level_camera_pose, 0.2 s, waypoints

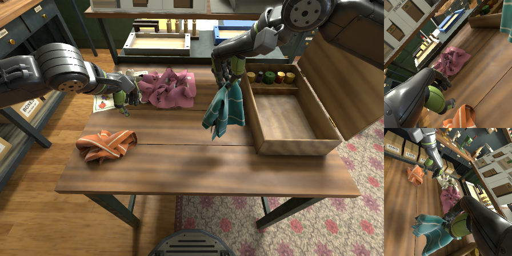R 83 287 363, 0 100 0, -81 0 58, 0, tips 15 36 124, 22 48 125, 6 50 126, -13 47 122, -27 49 109. L -178 376 370, 0 100 1, -27 1 -96, 29, tips 15 -25 124, 21 -69 125, 4 -69 125, -13 -69 122, -27 -71 109. Base. Head 0 52. Camera 523, 1 79 61, 100 -1 0
R521572341500600500419500558000t500500500i500500500m500500500r500500500l500500500 L455594342500600501473501404029t500500500i500500500m500500500r500500500l500500500 B500500500 E500500

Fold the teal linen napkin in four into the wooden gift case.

Rt503529487i498483492m500490495l499500500 Lt500501500i500499501m500501500r501500500
